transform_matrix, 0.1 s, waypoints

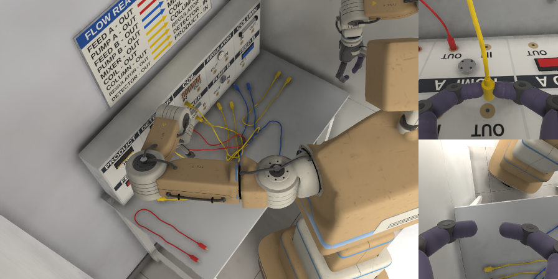R 405 -147 231, -19 -9 -98, -42 91 0, 22, tips 0 -20 130, 0 19 130. L 408 498 164, 37 26 -89, -57 82 0, 7, tips 0 12 129, 0 -12 130. Base. Camera -323 472 1390, 50 -8 -86, -31 -95 -9
right matrix: -0.885 -0.424 -0.191 0.405 -0.415 0.906 -0.088 -0.147 0.210 0.001 -0.978 0.231; gripper: 0.022; thumb: 0.000 -0.020 0.130; index: 0.000 0.019 0.130
left matrix: -0.735 -0.566 0.374 0.408 -0.503 0.825 0.259 0.498 -0.455 0.002 -0.890 0.164; gripper: 0.007; thumb: 0.000 0.012 0.129; index: 0.000 -0.012 0.130
base: 0.000 0.000 0.000

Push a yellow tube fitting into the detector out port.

right matrix: -0.885 -0.424 -0.191 0.405 -0.415 0.905 -0.087 -0.148 0.210 0.002 -0.978 0.231; gripper: 0.023; index: 0.000 0.020 0.130
left matrix: -0.733 -0.566 0.378 0.410 -0.502 0.824 0.260 0.499 -0.459 0.001 -0.889 0.163; gripper: 0.000; thumb: 0.000 0.000 0.122; index: 0.000 0.008 0.117
base: 0.000 0.000 -0.001
